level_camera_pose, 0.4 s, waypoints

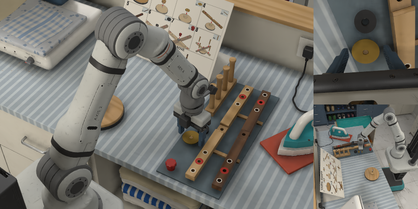R 83 1233 1105, 0 100 0, 75 0 -67, 71. Camera 1261, -1 70 71, 100 2 0
R521808526500600500575500433071

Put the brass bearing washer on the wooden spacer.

R521809526501600501574500433071
